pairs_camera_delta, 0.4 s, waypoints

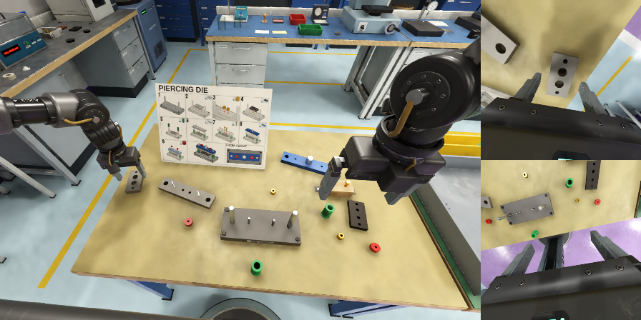R 212 63 365, 0 66 75, 100 6 -5, 110. L -393 56 728, 0 66 75, -99 12 -10, 74. Base. Camera 629, 0 -66 -75

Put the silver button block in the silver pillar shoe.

R: position x=+0 y=+0 z=+0 | L: position x=+0 y=+18 z=+23 rotation rx=+0.3 ry=-0.4 rz=+0.4 | base forward=+0 left=+0 turn_left=+0.0
